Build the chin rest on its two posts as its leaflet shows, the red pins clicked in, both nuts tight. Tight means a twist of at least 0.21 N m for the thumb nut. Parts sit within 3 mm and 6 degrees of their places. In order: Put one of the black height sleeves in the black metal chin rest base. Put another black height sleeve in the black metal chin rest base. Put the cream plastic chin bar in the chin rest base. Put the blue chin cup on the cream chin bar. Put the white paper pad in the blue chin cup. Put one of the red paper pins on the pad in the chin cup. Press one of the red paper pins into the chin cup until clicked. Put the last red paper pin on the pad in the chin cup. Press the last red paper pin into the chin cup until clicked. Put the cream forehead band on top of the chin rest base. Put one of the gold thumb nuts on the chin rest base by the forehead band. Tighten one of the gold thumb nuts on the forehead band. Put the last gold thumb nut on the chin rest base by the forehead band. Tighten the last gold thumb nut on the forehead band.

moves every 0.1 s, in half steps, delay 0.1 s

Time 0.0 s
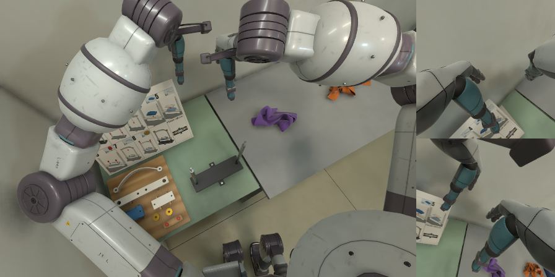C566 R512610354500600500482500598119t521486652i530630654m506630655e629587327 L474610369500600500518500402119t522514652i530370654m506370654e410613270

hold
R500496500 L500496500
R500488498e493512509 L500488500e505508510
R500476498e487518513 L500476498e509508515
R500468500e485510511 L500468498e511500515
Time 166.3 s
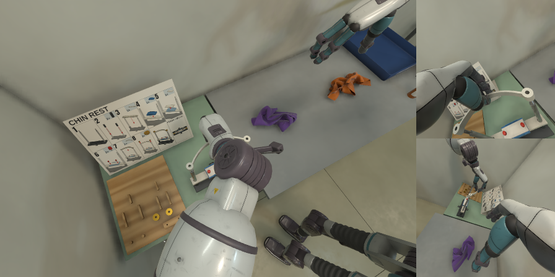C566 R595599364500600500402500478119t521486652i530630654m506630655e726580373 L501636312492599512547515413000t522452653i534434655m509433654e479593173

L500506502
L500506500
L500506498
L500508498
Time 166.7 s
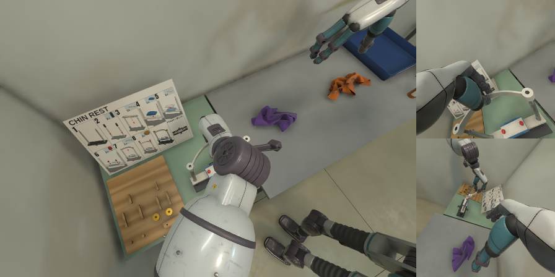C566 R595599364500600500402500478119t521486652i530630654m506630655e726580373 L501637312492599512547514413000t522452653i534434655m509433654e479593173

L500508500
L500510502
L500510500
hold
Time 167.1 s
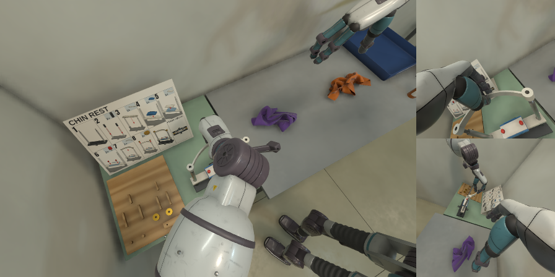C566 R595599364500600500402500478119t521486652i530630654m506630655e726580373 L501639312492599511547514413000t522452653i534434655m509433654e479595173

hold
hold
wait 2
L500504500
L500510500
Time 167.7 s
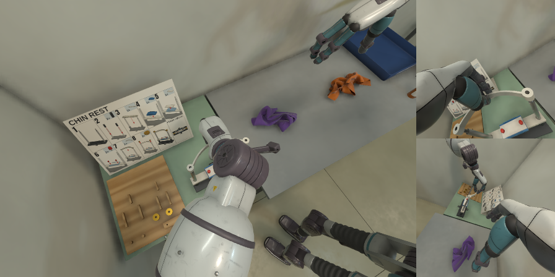C566 R595599364500600500402500478119t521486652i530630654m506630655e726580373 L501639312492599512547514413000t522452653i534434655m509433654e479595173

L500516500
L500520500i497509496
L500520500
L500518500
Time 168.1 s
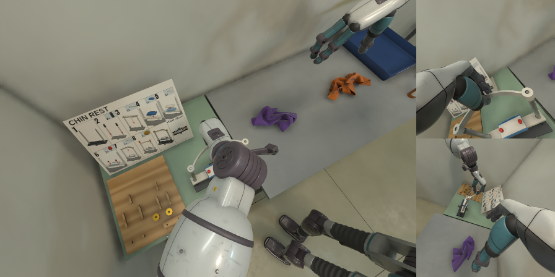C566 R595599364500600500402500478119t521486652i530630654m506630655e726580373 L501643312492599512547514413000t521452653i533434654m509433654e479597173

L500514500
L500508500
L500504500
hold
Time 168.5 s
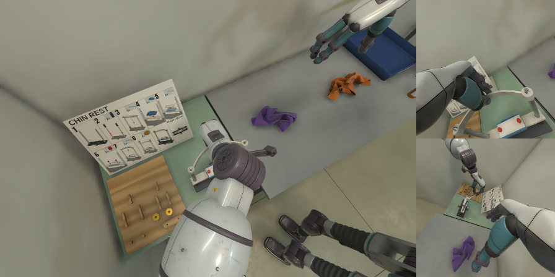C566 R595599364500600500402500478119t521486652i530630654m506630655e726580373 L501645312492599512547514413000t521452653i533434654m509433654e480598173

hold
L500500500
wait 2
Lt501492497i499505498m500503498
Lt500501500i500501500m500501500
Li500499500m500499500
hold
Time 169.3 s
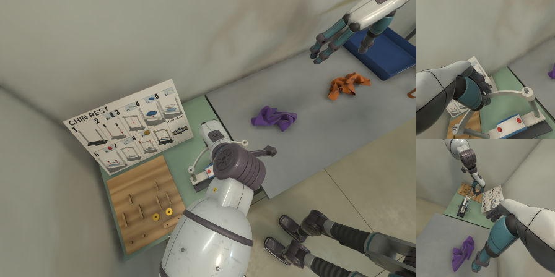C566 R595599364500600500402500478119t521486652i530630654m506630655e726580373 L501645312492599511547514413001t521454653i533433655m509432654e480598173

Lt500500499i500499500m500499500
Lt500501500i500499500m500499500
Lt500504500i500495500m500495500
Lt500505500
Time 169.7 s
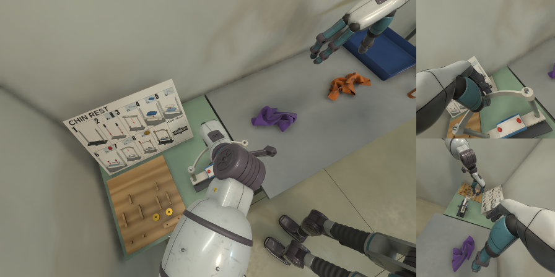C566 R595599364500600500402500478119t521486652i530630654m506630655e726580373 L501645312492599512547514413004t521456653i533431655m509430654e480598173

Lt500503500i500496500m500496500
Li500497500m500498500
Lt500502501i500496500m500497500
L500498500t500503501i500495500m500495500
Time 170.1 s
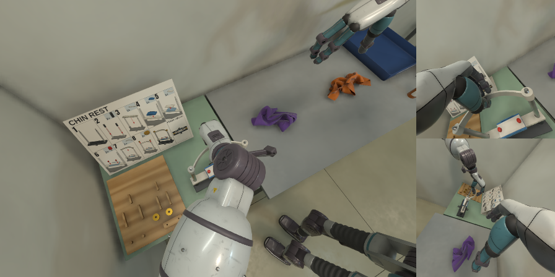C566 R595599364500600500402500478119t521486652i530630654m506630655e726580373 L501645312492599512547514413013t521459653i533426655m509426654e480598173

L498484498500498500500m500496500
L496462496t501505500i500494500m500494500e496476500
L483448487498496498500t501508500i500492500m500493500e497466490
L465446471496490496500t500511500i500490500m500490500e500464474
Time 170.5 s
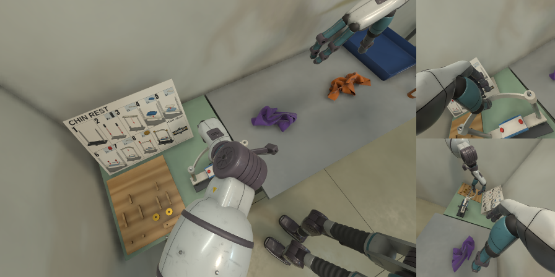C566 R595599364500600500402500478119t521486652i530630654m506630655e726580373 L500639310492599511549513414025t522465653i533419654m509419654e479594172

L444458453496486496500t500510500i500490500m500490500e504468455
L428482440493482495500e507478443
L420496435493480495500m500497500e513486441
L418502435493480495500e515488440
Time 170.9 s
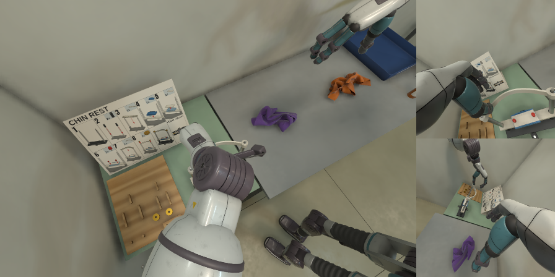C566 R595599364500600500402500478119t521486652i530630654m506630655e726580373 L485633298494600506560508420044t521474653i533409655m509409654e481589161

L420510435493480495500e515490442
L424524434493484495500e517496442
L428534436494488497500e517498446
L432548440496492498500
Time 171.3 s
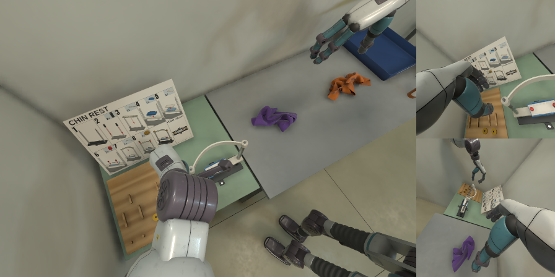C566 R595599364500600500402500478119t521486652i530630654m506630655e726580373 L469638284498600501569502428045t521474653i533409655m509409654e484587148

L441564445498498500500
L449574450500504500500
L458584454500508500500
L464590459500510502500
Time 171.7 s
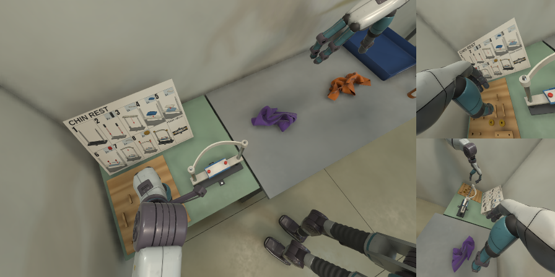C566 R595599364500600500402500478119t521486652i530630654m506630655e726580373 L458653273499600500568501426045t521474653i533409655m509409654e489590139

L466592461502510502500e516510473
L468592461502512502500
L466590461502512502500
L469592463502510500500
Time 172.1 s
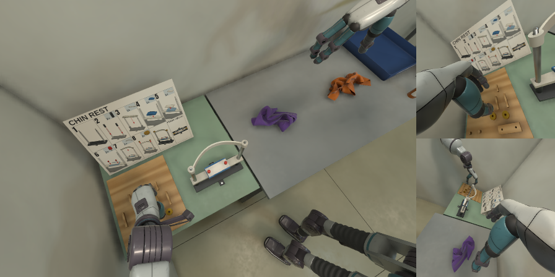C566 R595599364500600500402500478119t521486652i530630654m506630655e726580373 L451673264498600501561502421045t521474653i533409655m509409654e492593134

L469582465502510502500
L473570468502510502500
L480556476
L486540483500504500500
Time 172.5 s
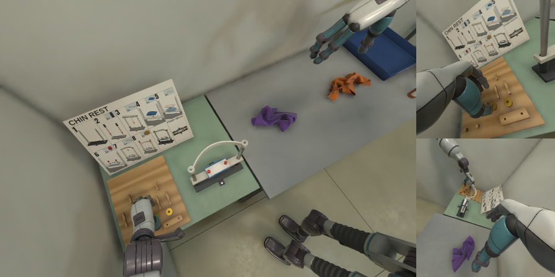C566 R594599364500600500402500478119t521486652i530630654m506630655e726580373 L445689257498600502556503417045t521474653i533409655m509409654e493597132

L493524491
L496510496
hold
L500500500
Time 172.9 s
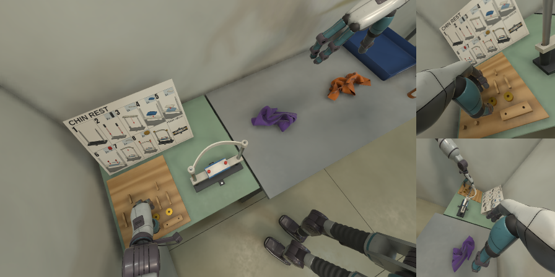C566 R595599364500600500402500478119t521486652i530630654m506630655e726580373 L444692256498600502555503416045t521474653i533409655m509409654e493597132

hold
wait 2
L502514500500502500500t500498500i500503500m500503500e498498502
L502530498t500494499i500502500m500502500e497504508
L502538498t500498500i500501500m500501500e499510506
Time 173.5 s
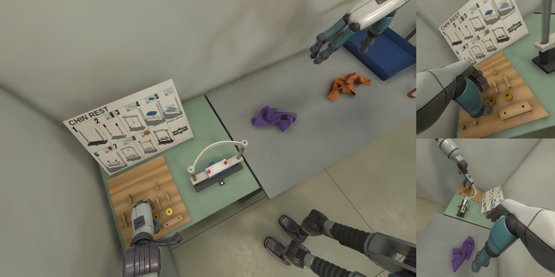C566 R595599364500600500402500478119t521486652i530630654m506630655e726580373 L444695256498600502554503416041t521473653i533411655m509411654e493598133

L500538500t500498500i500503500m500502500e499514508
L500532500t500497500i500505500m500505500e499512506
L500520500502502502500t500496500
Lt500496500i500505500m500505500
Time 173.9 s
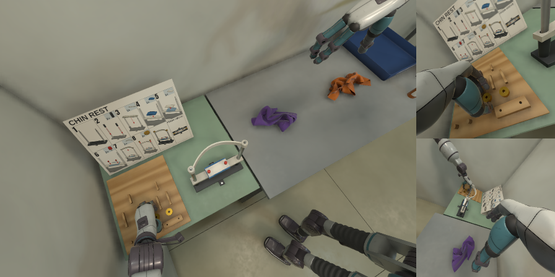C566 R594599364500600500402500478119t521486652i530630654m506630655e726580373 L444702256497600502553503415033t522469653i533415655m509415654e493600135

L500502500t500496500i500505500m500505500
Lt500496500i500505500m500505500
Lt500496500i500505500m500505500
Lt500496500i500505500m500505500
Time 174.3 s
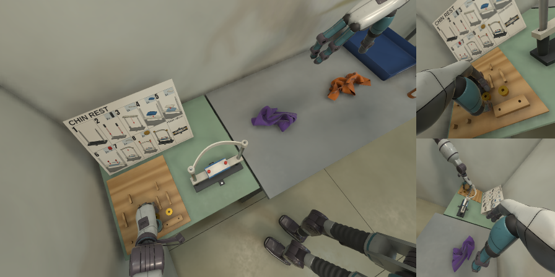C566 R595599364500600500402500478119t521486652i530630654m506630655e726580373 L444702256497600503553504415024t522465653i533421655m509421654e493600135

Lt500496500i500505500m500505500
Lt499500500i500505500m501500500
Li500503500m500499500
Lt500492498i500502499m500504498
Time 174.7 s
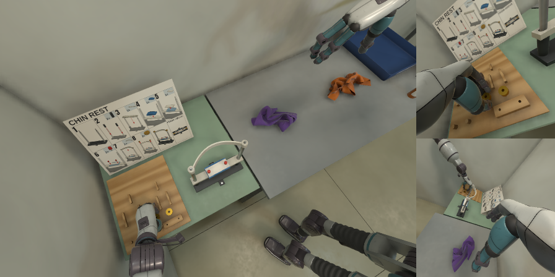C566 R595599364500600500402500478119t521486652i530630654m506630655e726580373 L444702256497600503553504415021t521465654i534425655m509422655e493600135

Lt501485496i499504498m499508497
Lt502480494i499507497m499510496
Lt502483496m499508497
L498498500t501488497i499505499m500506498
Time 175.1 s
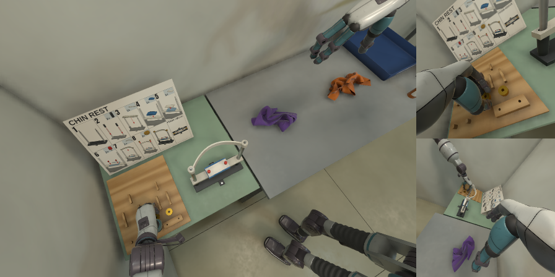C566 R595599364500600500402500478119t521486652i530630654m506630655e726580373 L444702256497600503553504415017t522462653i534426654m509423654e493600135

L500480500
L500460502
L503436506500498500500i499505498m500507497
L507420511
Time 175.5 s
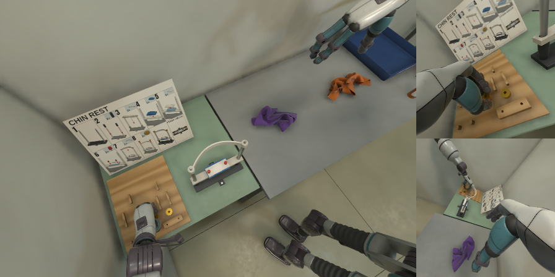C566 R594599364500600500402500478119t521486652i530630654m506630655e726580373 L444694257497600503553504416018t522462653i533425655m509423655e493598133

L512408521500496500500t501487497i499506498
L517404529498494500500e496474500
L517404533498492500500t501485496m499508497e493474507
L517402535500492498500t502483495i499507498m499509497
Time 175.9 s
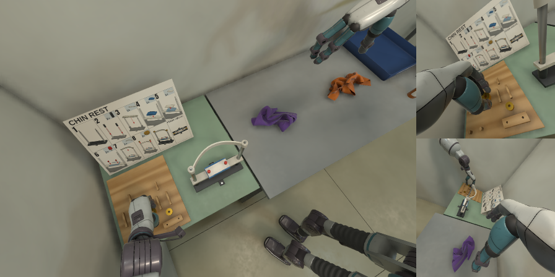C566 R595599364500600500402500478119t521486652i530630654m506630655e726580373 L447674262496600502557504418018t521462653i533425654m509423655e493592132

L519404534500494498500
L521402534500494500500t502483495
L527404536500494500500i499508497
L536410541500494500500e484480525
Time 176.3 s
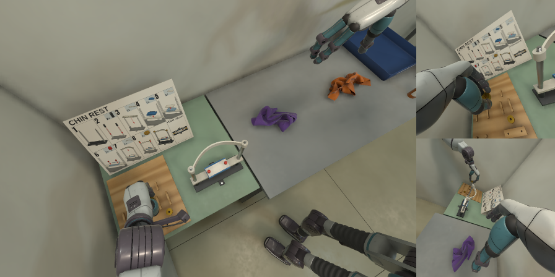C566 R595599364500600500402500478119t521486652i530630654m506630655e726580373 L452653269497600503561504421017t522462653i533425654m509423655e491589134

L548420546498494500500
L561430549498492500500
L573444550500492500500
L581458549500494500500
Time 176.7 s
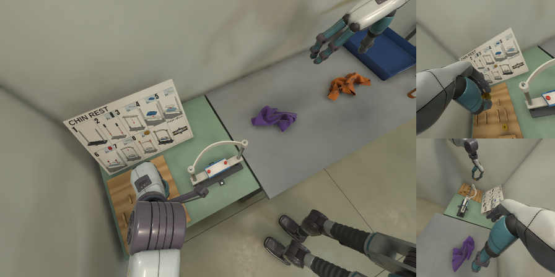C566 R595599364500600500402500478119t521486652i530630654m506630655e726580373 L465638280496600503566504425017t522462653i534426654m509423655e487587143

L587472549498496498500e477498558
L591482548498496498500e478498564
L593488550500494500500e478502570
L593492550500494500500e479506576
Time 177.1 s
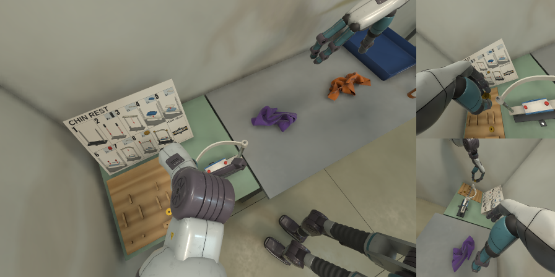C566 R595599364500600500402500478119t521486652i530630654m506630655e726580373 L484633290496600502569504427017t522462653i534426654m509423655e482587156

L593494548500496500500e481508586
L595492548498496500500e480508588
L595494548498496500500e485506600
L593496548500496500500e489506603
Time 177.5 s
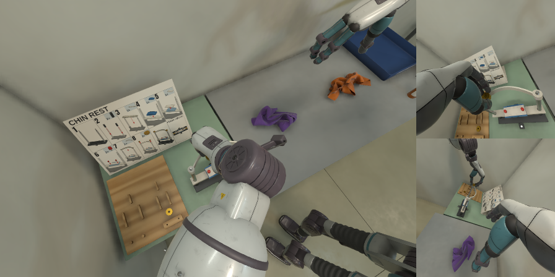C566 R595599364500600500402500478119t521486652i530630654m506630655e726580373 L504632301496600502571504430017t522462653i534426654m509423655e478589175

L590500546500496500500e495508605
L588510542498496498500e499514604
L574514538e504514590
L557522529500498500500e506516570
